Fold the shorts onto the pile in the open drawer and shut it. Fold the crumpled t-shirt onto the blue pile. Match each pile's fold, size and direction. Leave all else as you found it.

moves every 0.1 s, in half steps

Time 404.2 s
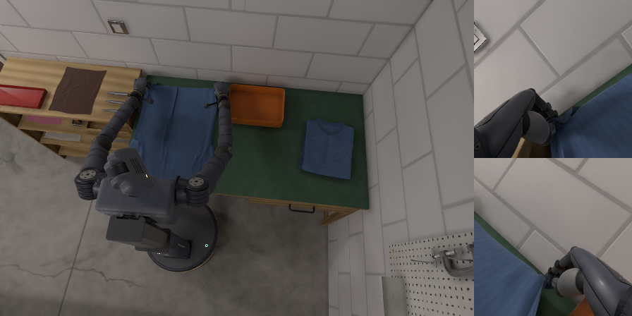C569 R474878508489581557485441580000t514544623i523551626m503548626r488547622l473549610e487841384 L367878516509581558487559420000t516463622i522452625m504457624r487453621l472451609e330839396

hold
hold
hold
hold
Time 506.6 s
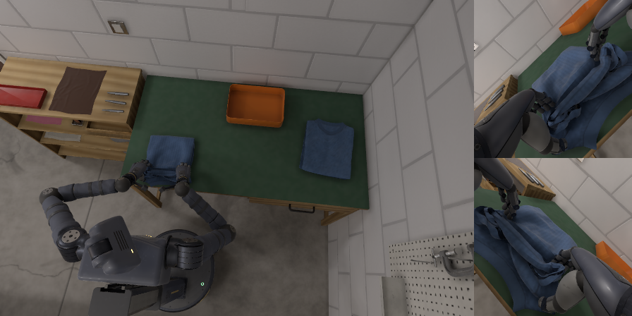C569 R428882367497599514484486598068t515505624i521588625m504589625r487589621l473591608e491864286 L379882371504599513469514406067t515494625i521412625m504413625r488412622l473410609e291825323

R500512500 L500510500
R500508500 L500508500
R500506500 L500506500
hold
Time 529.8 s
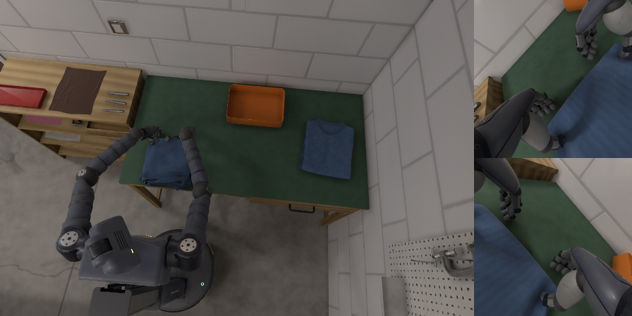C569 R432885424502599488481512597052t515514624i521580625m504580625r488581621l472582610e462835331 L385885425496599488468488406052t515487624i521419625m504419625r488419622l473418609e330820345

hold
Rt500500501 L500504500
L500504500
L500504500
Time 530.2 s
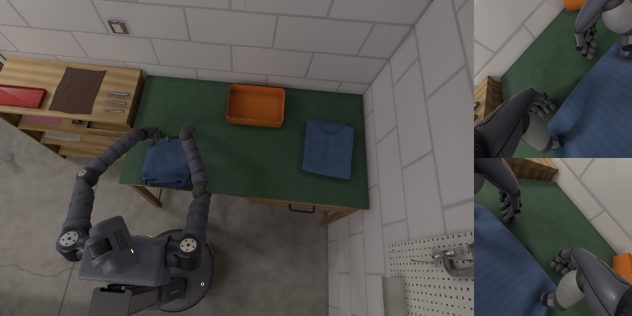C569 R432885424502599488481512597052t515513624i521580625m504580625r488581621l472582610e462835331 L385886424496599488468488406052t515486624i521419625m504419625r488419622l473418609e330821345

Rt501500500
Lt500500501
R500502500
hold
R501502497t500505499i500495500m500495500r500495500l500496500 L499502498t500496499i500505500m500504500r500505500l500504500
R500500496 L498502497t500496499
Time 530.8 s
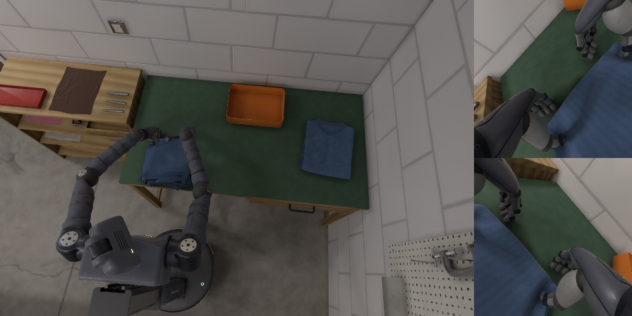C569 R432885424502599488481512597048t515515624i521578625m504578625r488579621l472580610e462835331 L385886424496599488468487406049t515485625i521422625m504421625r488421622l473420609e330821345

R501500495t500505500r500495500 L497502495t500495499i500505500m500504500r500505500l500504500
R502500496t500504500i500496500m500496500r500495500l500497500 L497500495t500496500i500505500m500504500r500505500l500504500
R502500496i500496500m500496500r500495500l500496500 L500500496t500496500i500505500m500504500r500505500l500504500
R501500495t500504500i500496500m500496500r500495500 L498502497t500496500i500504500m500504500r500505500l500504500
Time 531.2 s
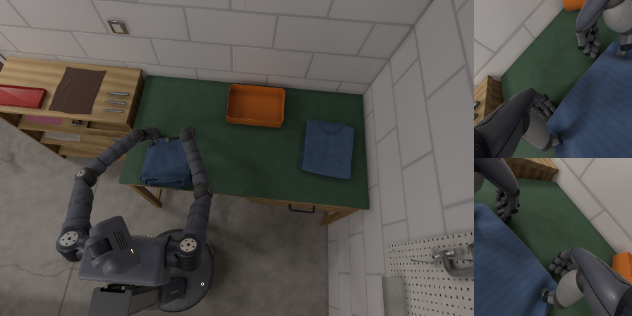C569 R432885423502599488481512597038t515519624i521572625m504573625r488572621l472576610e464836330 L384886423496599488468488406039t515481624i521428625m504426625r488428622l473425609e328821345

R501500495t500504500i500496500m500496500r500495500l500496500 L497502495t500496500i500504500m500504500r500505500l500504500
R501500495t500504500i500496500m500496500r500495500l500496500 L499500494t500496500i500504500m500504500r500505500l500504500
R500500496t499504500i500496500m500496500r500495500l500496500 L499502494t500496500i500504500m500504500r500505500l500504500
R500500496t499504500i500496500m500496500r500495500l500495500 L497502495t500496500i500504500m500504500r500505500l500505500
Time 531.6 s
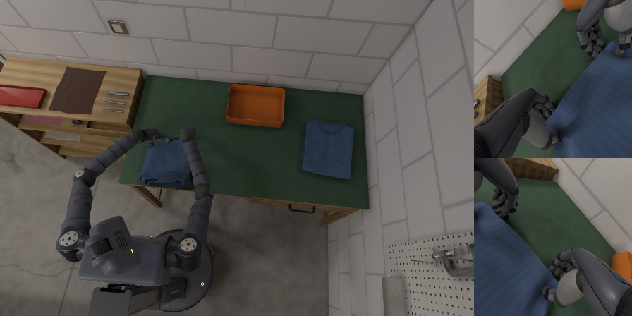C569 R432885421502599488481512597029t515524624i521568625m504568625r488566621l472571610e465838329 L384886422496599488468488406030t515476624i521432625m504431625r488434622l473429609e327821344

R501500495t500504500i500496500m500496500r500495500l500495500 L497502495t500496500i500505500m500504500r500505500l500505500
R501500495t500504500i500496500m500496500r500495500l500494500 L499502494t500496500i500505500m500504500r500505500l500505500
R501502495t500504500i500496500m500496500r500495500l500494500 L499502494t500496500i500505500m500504500r500505500l500505500
R501504495t500504500i500496500m500496500r500495500l500494500 L497502495t500496500i500506500m500504500r500505500l500506500
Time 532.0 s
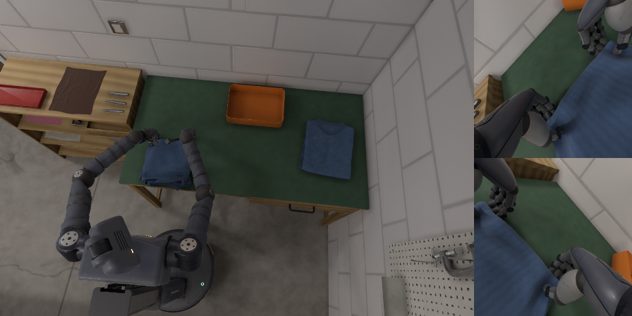C569 R433885420502599488481512597020t515528624i521563625m504563625r488560622l472564610e466839328 L384885421496599489468488406022t515472624i521436626m504436625r488440622l472436609e325821344

R501504495t500504500i500496500m500496500r500495500l500494500 L497504495t500496500i500506499m500504500r500505500l500506500
R503504493t500504500i500495500m500496500r500495500l501494500 L499504494t500496500i500507499m500504500r500505500l500506500
R503504493t500505500i500495500m500496500r500495500l501494500 L498504492t500495500i500507499m500504500r500505500l500506500
R501504495t500505500i500494500m500496500r500495500l500494500 L498506492t500495500m500504500r500505500l500506500
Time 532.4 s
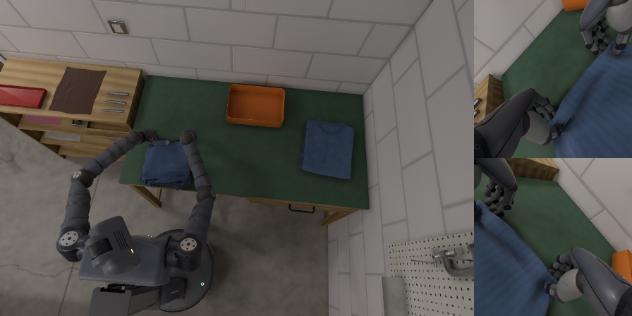C569 R433885419502599488481512597012t515532624i521560626m504559625r488555622l473558610e467840327 L383885420496599489468488406014t515469624i521440626m504440625r488445622l472442610e324821344

Rt500505500i500494500m500495500r500495500l500494500 Lt500495500i500507499m500505500r500506500l500506500
R501504497t500505500i500492499m500495500r500495500l500494499 L498504497t499494500i500507499m500505500r500506500l500506500
Rt500506500i500491499m500495500r500495500l500495499 Lt499494500i500502499m500505500r500506499l500505500
Rt500507500i500494499m500494500 Lt499498499m500506499
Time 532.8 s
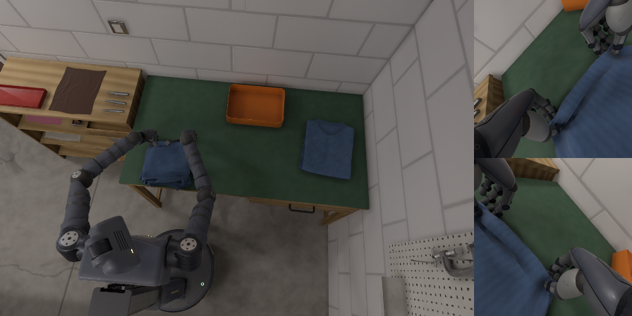C569 R433885419502599489481512597007t515534626i522557627m504555626r487549622l472550609e467841327 L383885419496599489468488406010t515467626i521441626m504444626r487451622l472450610e323821343

Rt500503499i499496498m500494499 Lm500506499
Ri499497498m500493499 Lm500507499
R501508497t500515496i499490497m500495498 L499504498m500506499
Rt503533488i499482493m500492496 Lm500507499
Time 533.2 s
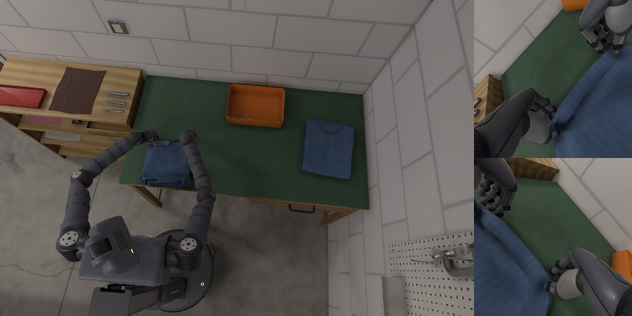C569 R433885419502599489481511597004t515534626i521553626m504552627r487547622l472549609e467841327 L383885419496599489467488406009t515468625i521441626m503448626r488453621l472451610e323821343

Rt506547476i498474487m501488492 Lt501481494i499509497m501506497r500498500l500498500
Rt507550470i495472485m501485491 Lt504465485i499518493m501510494
Ri492473486 Lt506454474i498524488m502513491l500499500
Rt507548471i495471485
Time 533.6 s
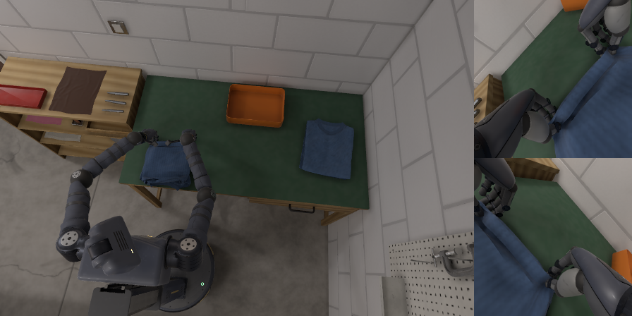C569 R433885419502599489481511598000t515538625i522553626m508554627r487547622l472549609e467841327 L383885419496599489467488406003t515463624i523443625m501447626r488451621l472449610e323821343

R502506499 Lt506457475i497523489m503515492r500501500
L498504501i496524489l500501500
L498502501r500502500
R501500497 L498496501t506457475i496525488m503517491
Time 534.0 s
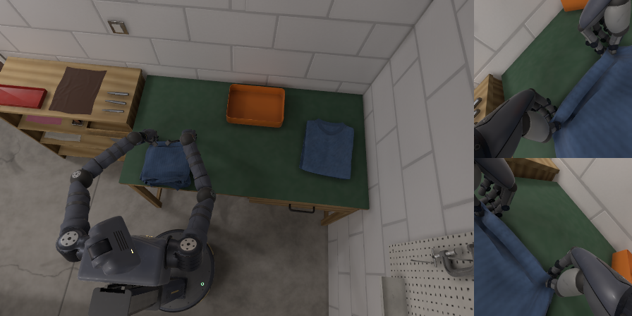C569 R433885419502599489481511597000t515538625i522553626m508554627r487547622l472549609e467841327 L383885419496599489468488406003t516463624i523443626m503447627r487452622l472450610e323821343

R501492497501500502500 L497490499502500499500l501501500
R502482496503500501500 L498480497503500498500
R501472495504500500500 L499470494506500499500t506457474i497526487
R500462493507500500500 L499462494508500498500
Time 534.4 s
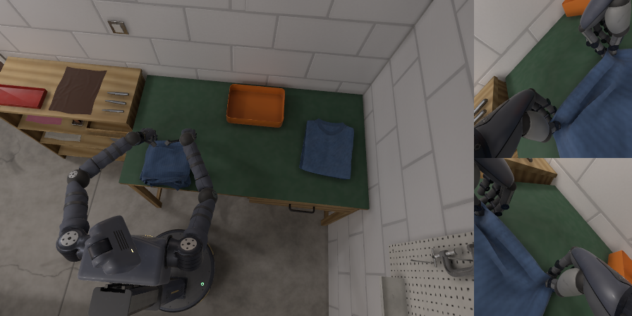C569 R433880418502600491481509598000t515539625i522553626m508554627r487547622l472549609e469841326 L383880418497600492467491406002t516462624i522443626m502447627r487452622l473451610e320820343

R499458491508500502500 L498458492510500497500
R499458487509500504500 L499458491510500497500
R500460484509500504500 L498460489510500497500
R500462484510500501500 L499460487510500497500
